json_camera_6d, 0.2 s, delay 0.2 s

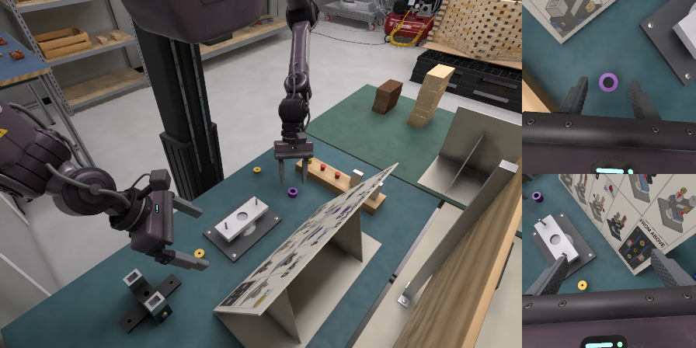R -120 119 533, 64 44 63, 24 66 -71, 110. L 98 19 853, 4 95 30, -100 5 -3, 55. Base. Camera 1455, -2 -73 -68
{"right": {"position": [-0.120, 0.119, 0.533], "rotation": [0.732, -0.603, -0.317, 0.238, 0.662, -0.711], "gripper": 0.110}, "left": {"position": [0.098, 0.019, 0.853], "rotation": [0.043, 0.300, -0.953, -0.998, 0.049, -0.029], "gripper": 0.055}, "base": [0.000, 0.000, 0.000]}

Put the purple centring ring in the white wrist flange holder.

{"right": {"position": [-0.120, 0.119, 0.534], "rotation": [0.732, -0.603, -0.316, 0.238, 0.662, -0.711], "gripper": 0.110}, "left": {"position": [0.099, 0.050, 0.865], "rotation": [0.043, 0.299, -0.953, -0.998, 0.049, -0.029], "gripper": 0.055}, "base": [0.000, 0.000, 0.000]}
